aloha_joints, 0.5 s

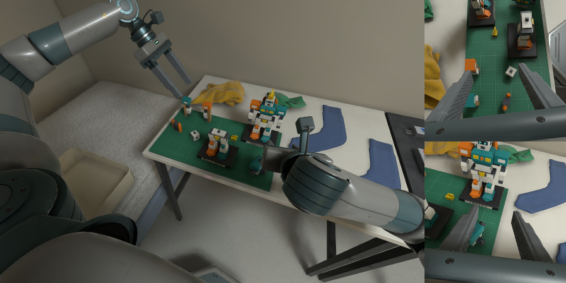R joints 61 12 -73 140 -163 116 74, 519 45 158, 76 25 -60, 30 -95 -1, 58. L joints 78 75 -66 97 -64 82 -53, 568 413 207, 14 -55 -82, -97 -25 0, 79. Torso joints 608. Camera 122 41 571, 58 33 -75, 50 -87 0
[1.367, 1.305, -1.152, 1.701, -1.118, 1.429, -0.918, 0.62, 1.059, 0.201, -1.279, 2.440, -2.846, 2.022, 1.293, 0.45, 0.608]

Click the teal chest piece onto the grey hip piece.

[1.370, 1.268, -1.149, 1.559, -1.087, 1.531, -1.097, 0.62, 1.489, 0.001, -1.762, 2.286, -2.523, 2.049, 2.121, 0.45, 0.608]
